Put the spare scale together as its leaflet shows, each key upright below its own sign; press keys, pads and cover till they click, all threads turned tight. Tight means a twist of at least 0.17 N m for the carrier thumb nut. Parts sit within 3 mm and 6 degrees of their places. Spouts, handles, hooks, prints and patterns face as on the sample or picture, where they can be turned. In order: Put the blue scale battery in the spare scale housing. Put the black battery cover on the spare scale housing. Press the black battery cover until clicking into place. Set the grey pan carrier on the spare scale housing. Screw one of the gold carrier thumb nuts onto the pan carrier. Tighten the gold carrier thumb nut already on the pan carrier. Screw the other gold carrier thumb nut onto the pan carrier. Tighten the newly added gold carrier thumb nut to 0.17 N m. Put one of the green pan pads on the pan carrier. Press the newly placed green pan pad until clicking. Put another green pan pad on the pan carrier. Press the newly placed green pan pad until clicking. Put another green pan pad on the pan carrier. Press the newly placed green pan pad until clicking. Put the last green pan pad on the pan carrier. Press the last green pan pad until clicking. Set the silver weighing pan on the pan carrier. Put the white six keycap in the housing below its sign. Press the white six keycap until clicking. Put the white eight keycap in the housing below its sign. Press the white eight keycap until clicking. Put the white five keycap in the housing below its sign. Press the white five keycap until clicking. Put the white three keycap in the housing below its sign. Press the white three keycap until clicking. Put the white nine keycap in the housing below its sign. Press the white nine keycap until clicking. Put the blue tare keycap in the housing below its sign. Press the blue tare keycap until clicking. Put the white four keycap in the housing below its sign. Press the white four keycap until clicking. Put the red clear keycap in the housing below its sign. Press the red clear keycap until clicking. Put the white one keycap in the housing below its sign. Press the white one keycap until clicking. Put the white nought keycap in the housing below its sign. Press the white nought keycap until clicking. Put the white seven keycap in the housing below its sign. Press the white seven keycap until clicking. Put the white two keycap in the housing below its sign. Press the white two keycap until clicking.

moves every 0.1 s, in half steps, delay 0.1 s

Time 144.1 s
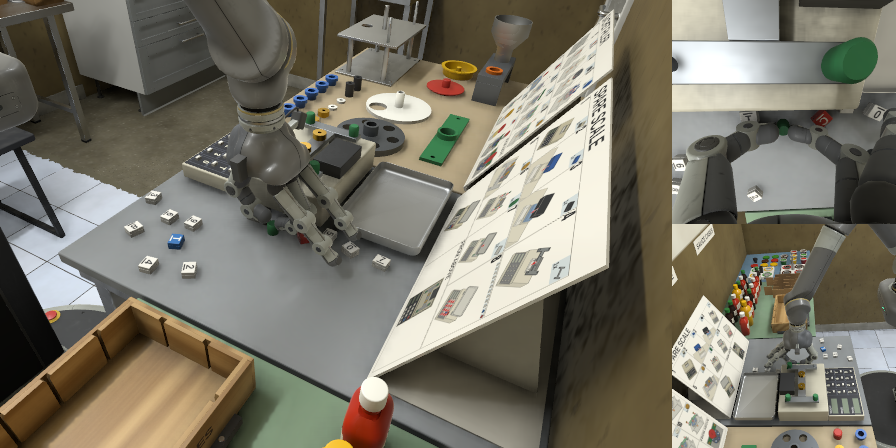C538 R485612390506600504586496450010t500481658i530624658m500515660r470624658e419466389

Rt500503498i500493506m500496498r500493506
Ri500495504r500492506
R500498500i500495504r500493505
R500484500
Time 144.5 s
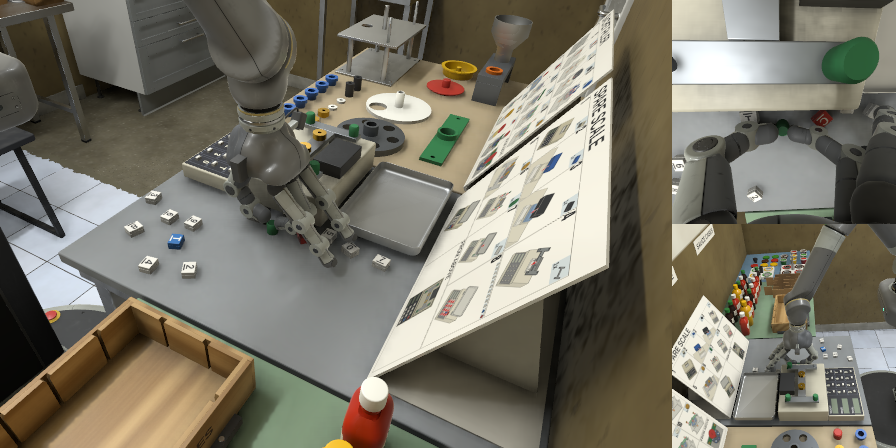C538 R485612390506600504586497450010t500481658i530617664m500515660r470614665e419466389

R500466502t500503499r500496503
R498442512500498498500
R496426526
R491420551500496500500
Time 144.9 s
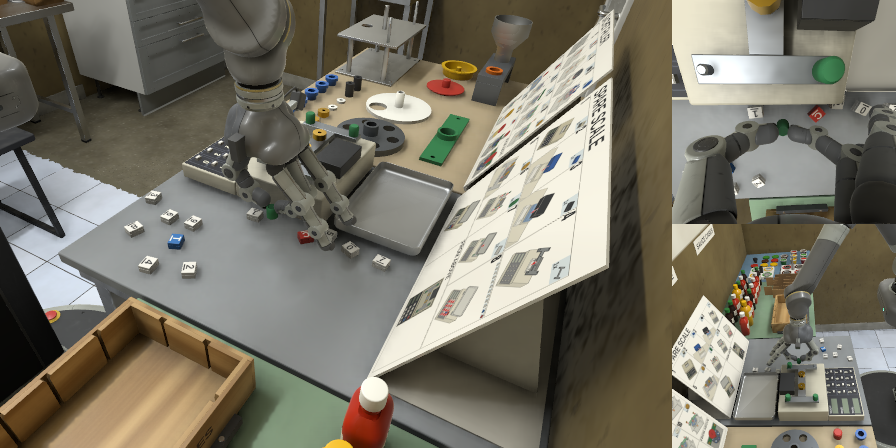C538 R485600393507600504587496450010t500481658i530614666m500515660r470611668e411460390

R485428573500496502500
R484444582500496502500
R487462577500496502500
R490486555
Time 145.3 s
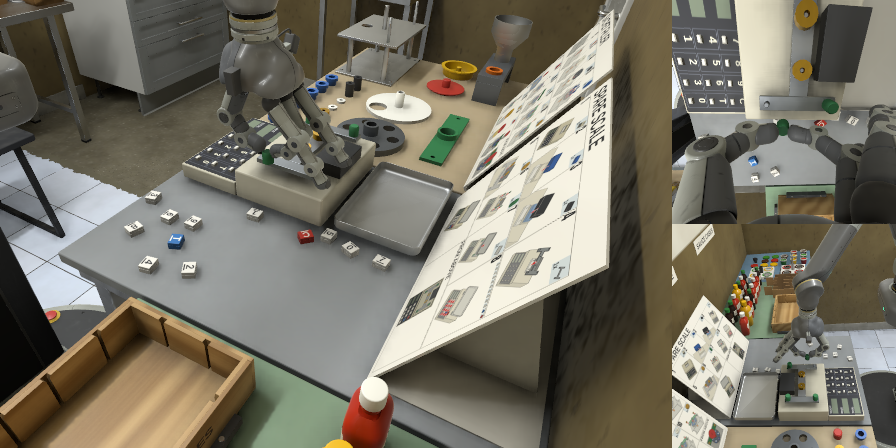C538 R481588409507600504588496453010t500481658i530614666m500515660r470611668e402454397

R494502535
R495508515
hold
R500500500502500500500
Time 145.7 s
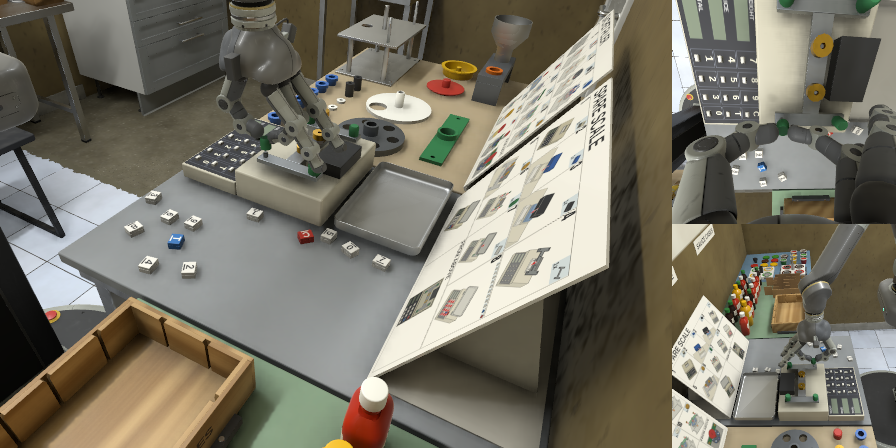C538 R480588414506600504588496453010t500481658i530614666m500515660r470611668e402455398

hold
hold
R502506502
R501510506
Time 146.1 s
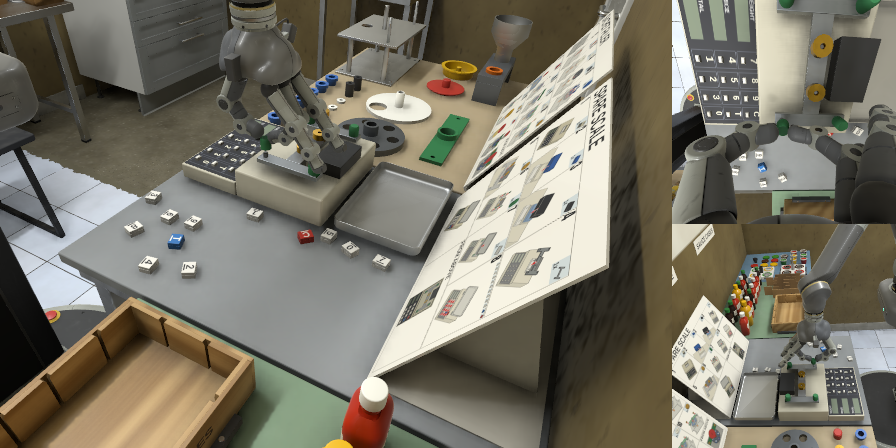C538 R480589414506600505588497453010t500481658i530614666m500515660r470611668e403455398

R501512506
R500512502t500502499m500497499
R500508500t500501500m500499500
R500506498t500499500m500501500
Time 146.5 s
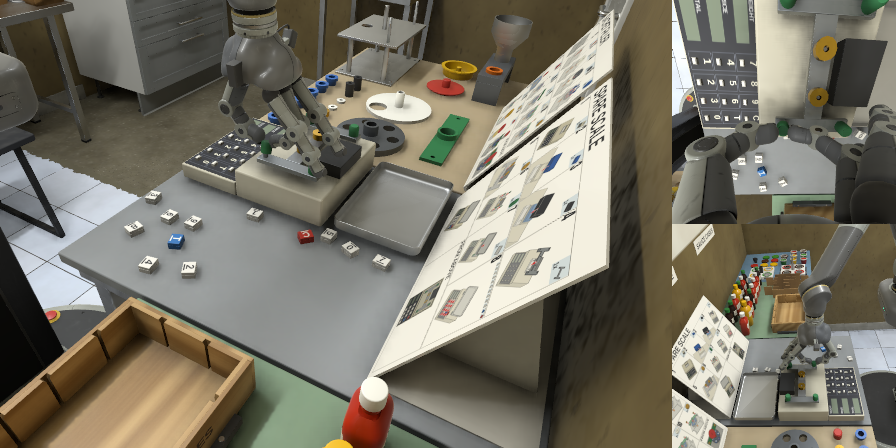C538 R481591415506600505588497453010t500481658i530614666m500515660r470611668e404456399

Rt500497500m500502500
Rm500503500
Rt500498500i500501499m500503500r500502499
Rt500500499i500506495r500508494
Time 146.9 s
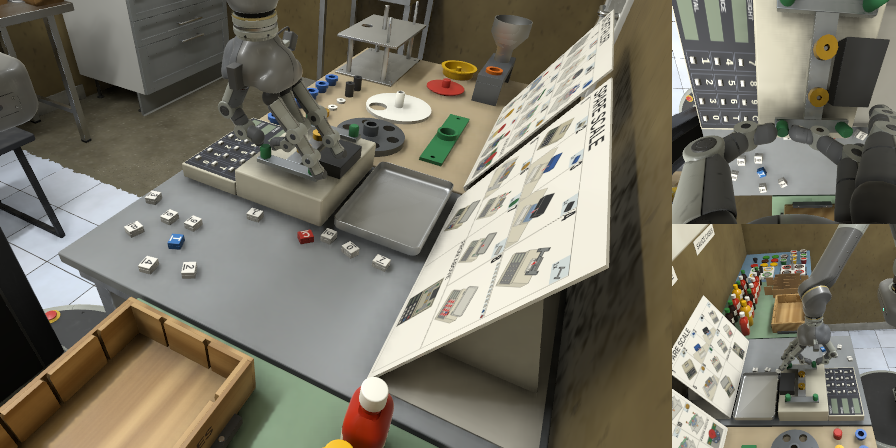C538 R481591415506600505588497453015t500479658i530614666m500517661r470611668e404456399

Rt500501500i500508493r500510492
R500492500496500499500t500501500i500508493r500510492
R502484498494500501500i500506495r500507494
R507486493491500503500r500505496
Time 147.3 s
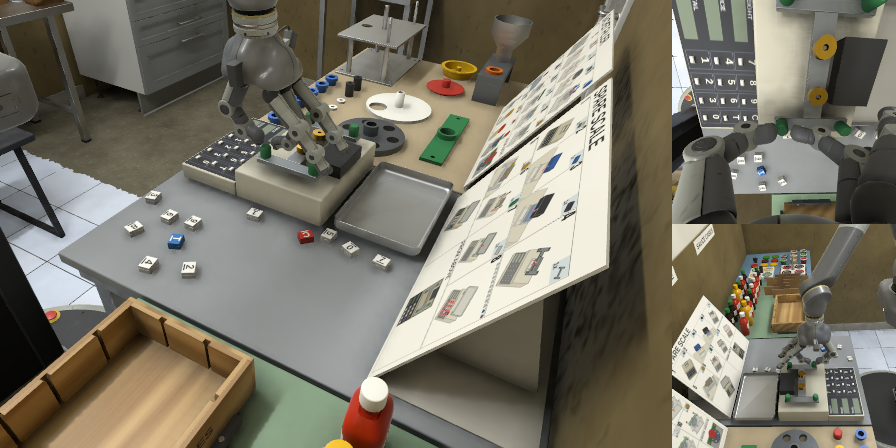C538 R481590415506600502588496453015t500480658i530622659m500518660r470622659e404456400

R514494488491500503500
R517500487494500501500
R514506488
R507512493
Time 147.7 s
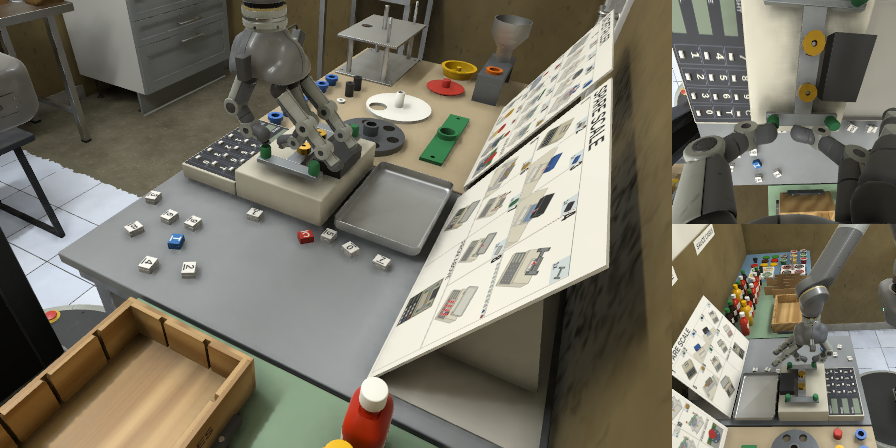C538 R484589412505600498588494454015t500480658i530624657m500518660r470625657e406457401

R502518498
R500520500
R500522500
R500526498t500498503
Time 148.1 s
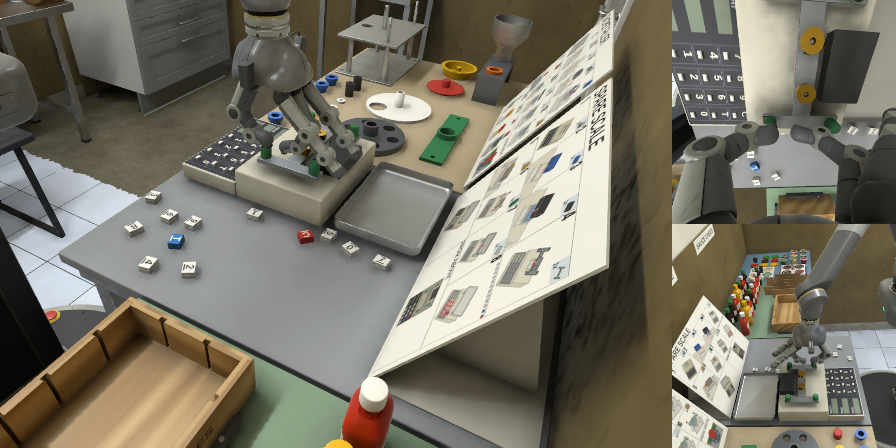C538 R484592412505600498588495454013t500482654i530624657m500518660r470625657e407458401

R500528498t500497504
R503526496498500500500t500495506
R503524496t500494507
R503524496t500493509
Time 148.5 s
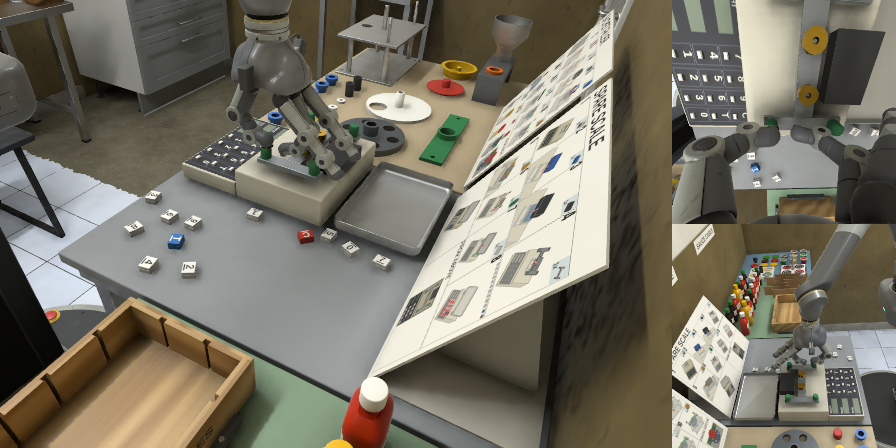C538 R484592412504600498588495454012t500483653i530624657m500518660r470625657e408458401

hold
R503522496t500492510
R503508496t500491511
R505488495t500491512
R512464490t500491510
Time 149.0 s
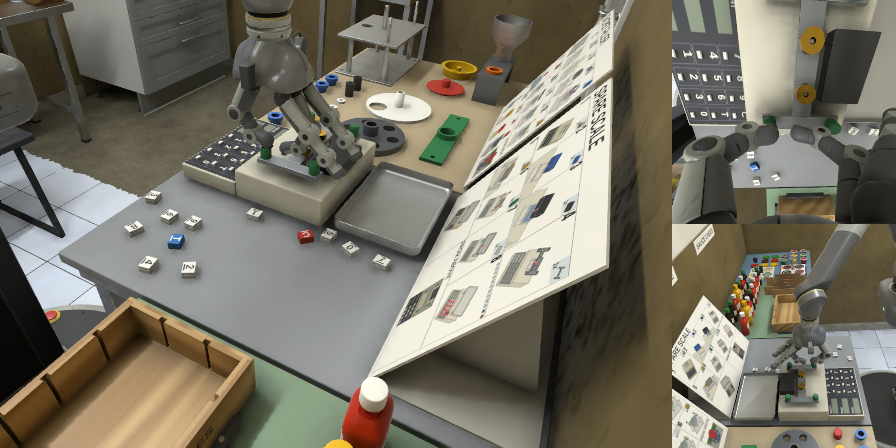C538 R485590412504600498588495454016t500479659i530624657m500518660r470625657e407458401

R521446483
R526448480t500501498
R523468482t500505494i500501499
R514486488
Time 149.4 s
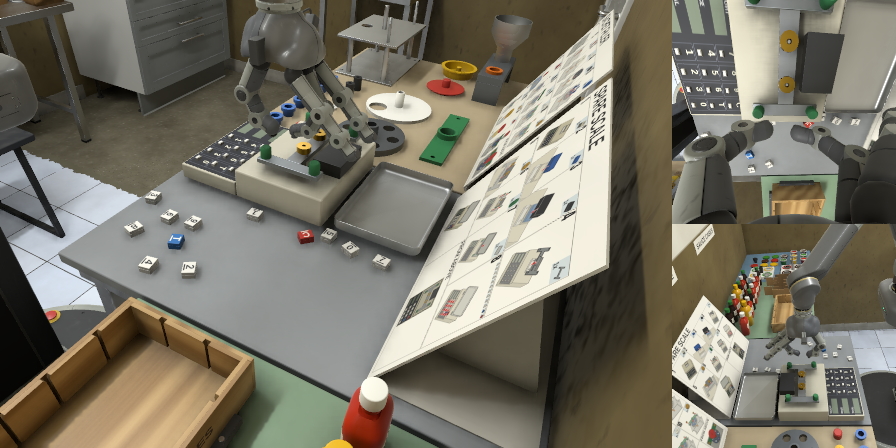C538 R490581408505600498588494454019t500476662i530624657m500518660r470625657e405456399

Rt500504496
R500500500t500502498
hold
hold
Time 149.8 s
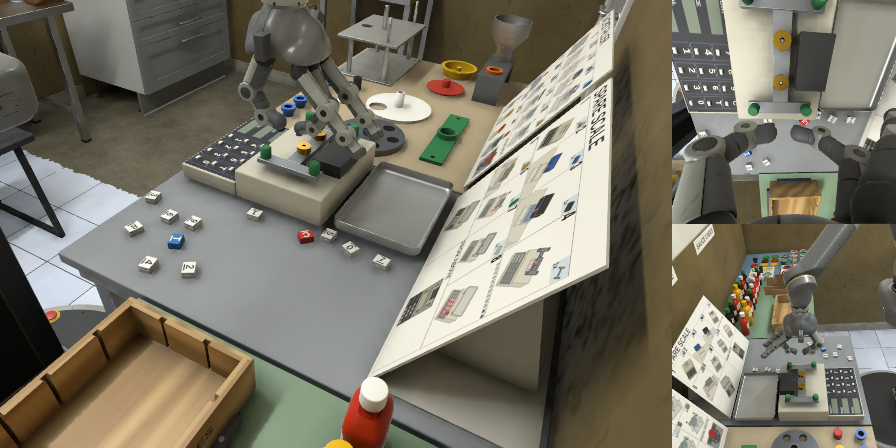C538 R490580408505600497588494454016t500479658i530625656m500518660r470625657e405457399

hold
Rt500497503i500498502m500503502r500498501
Rt500482514i500490508m500518513r500491507
Rt500458521i500478515m500544520r500480514
Rt500440517i500472518m500559516r500472518
Rt500446506i500475514m500553505r500474514
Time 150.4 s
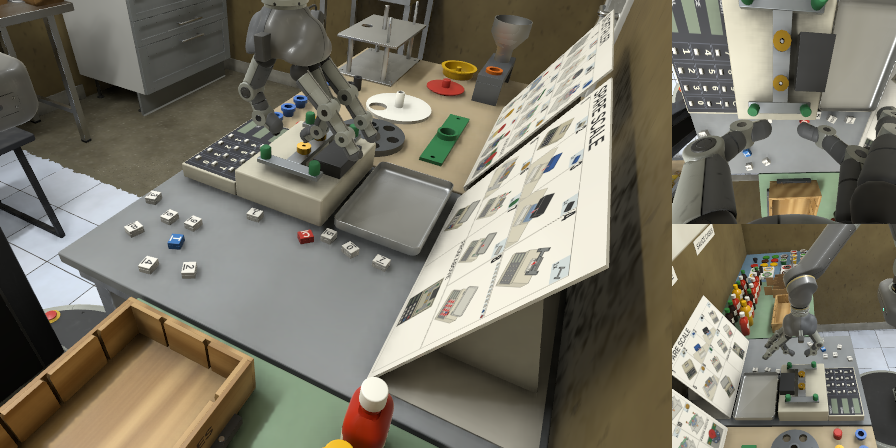C538 R490580408505600497588494454066t500456675i530611667m500546678r470612667e405457399

Rt500462497i500484508m500532498r500483508
Rt500480495m500515497
Rr500498501
hold
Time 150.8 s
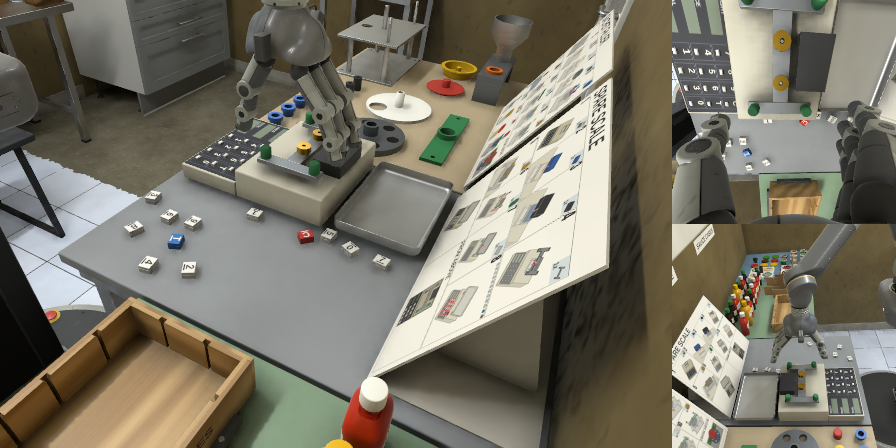C538 R490580408505600497588494454152t500410677i530591678m500589679r470591677e405457399

R505494497500504502500t500507500i500491501m500492500r500490501
R512484490502510502500t500512500i500487501m500489500r500487501
R525488482504526503500i500488500m500489500r500488500
R540502470505550505500t500509499i500490499m500490499r500490499
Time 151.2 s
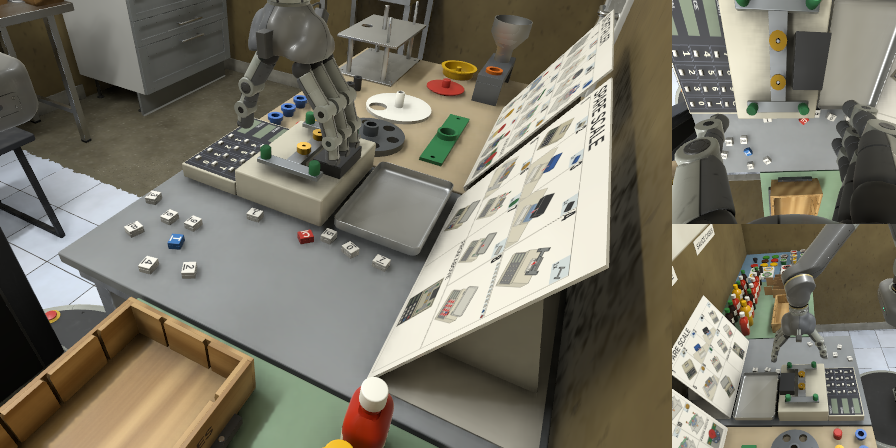C538 R492578406504600498585496448141t500417677i530581679m500580679r470580679e407458399

R551516464507568507500t500507499i500490499m500490499r500490499
R552522460509574508500t500507500i500489500m500490500r500489500
R549524462511574506500t500507500i500488500m500489500r500488500
R547524464511574504500t500507500i500488500m500488500r500488500
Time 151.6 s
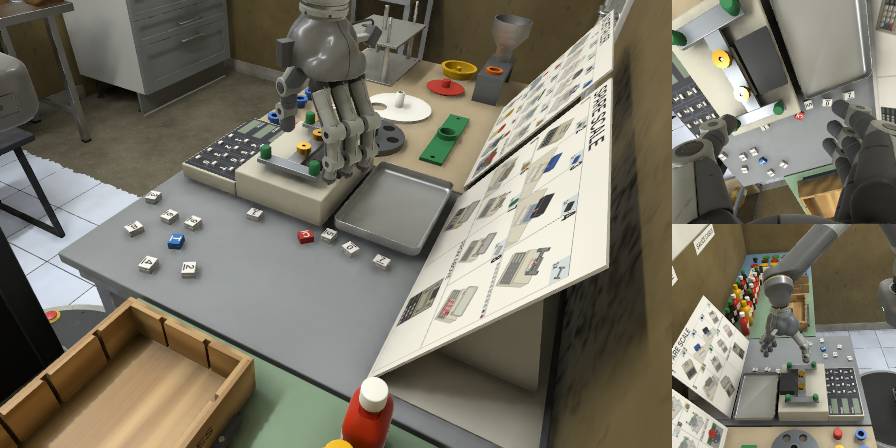C538 R503582399498600503549504413121t500425676i530568678m500569678r470568678e419467398

R547526464510574502500t500508500i500488500m500489500r500488500
R547526462510574500500t500508500i500488500m500489500r500488500
R545526463513574498500t500509500i500488500m500488500r500488500
R545528463513572496500t500510500i500488500m500488500r500488500
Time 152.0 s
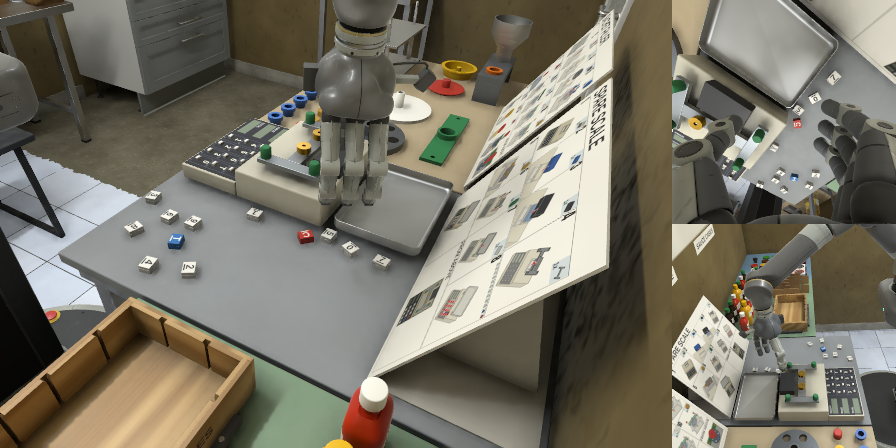C538 R514587391500599513493513401099t500433676i530554678m500555678r470553678e427475395

R538532468509560495500t500511500i500488500m500488500r500488500
R526534478505538497500t500511500i500488500m500488500r500488500
R517528487503518496500t500511500i500488500m500488500r500488500
R507516495501506496500t500510500i500488500m500488500r500488500
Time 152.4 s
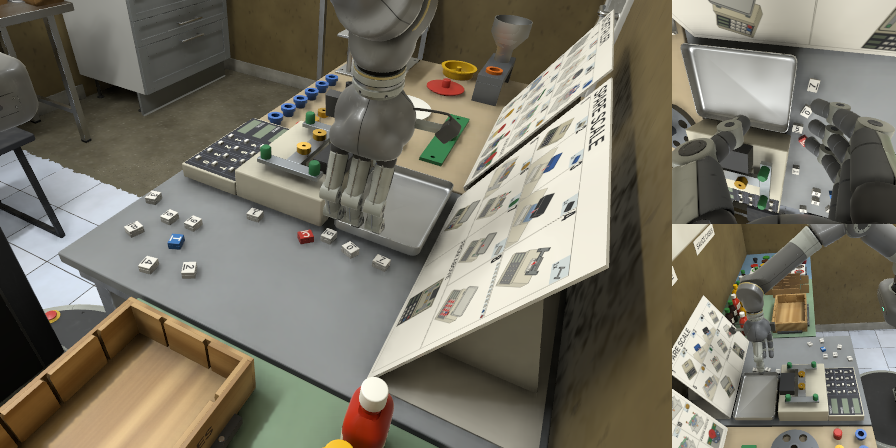C538 R521595385507598517456519412073t500444676i530540678m500541678r470539678e431480393

R500508500t500511500i500488500m500488500r500488500
R500506502t500512500i500488500m500487500r500488500
R500508500t500512500i500488500m500487500r500488500
R500508500t500512500i500489500m500488500r500489500
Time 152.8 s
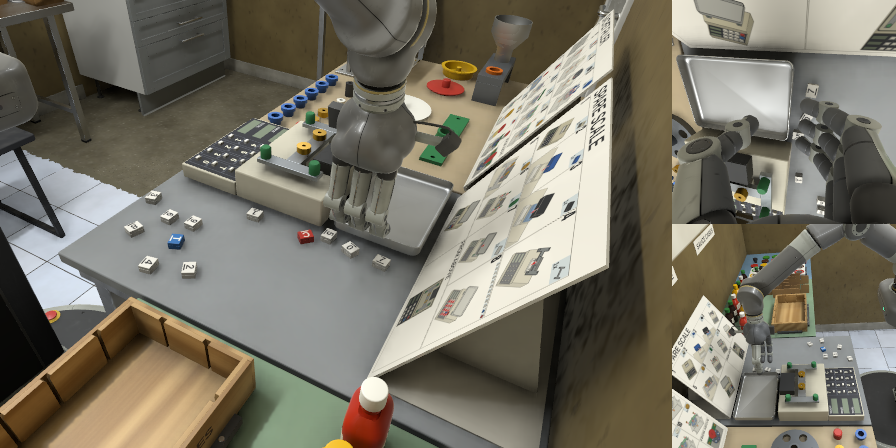C538 R522597385509598517456519413047t500456676i530526678m500527678r470525678e432481393

R498506500t500513500i500494500m500494500r500494500
R498506500t500513500i500496500m500495500r500496500
R500508500t500514500
R500508500m500499500
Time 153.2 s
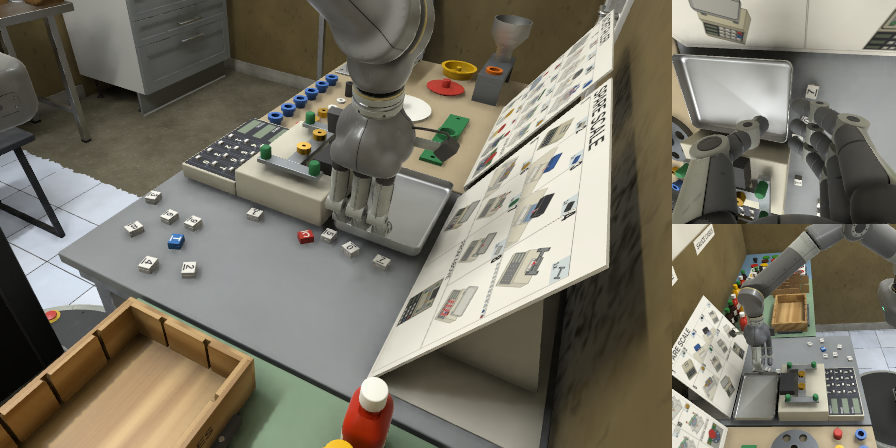C538 R522598385509598517456519412024t500470677i530518678m500518678r470517678e432481393

R500506500t500503498i500498499m500498499r500498499
R500506500t500504500i500499500m500500499r500500499
R500506500t500503499i500499500m500499500r500499500
Rt500504499i500499500m500499500r500499500
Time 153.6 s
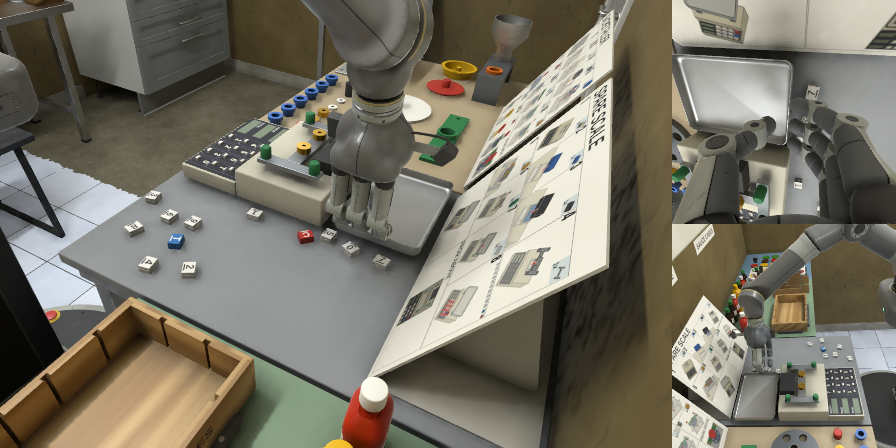C538 R522600385509598517456519412015t500477676i530516678m500516678r470516678e433482393

Rt500503499
Rt500501500m500500499r500501500
Rt500502500m500499500r500499500
R500504500t500504499i500498499m500498499r500498499
R498512498t500508497i500496498m500497499r500496498
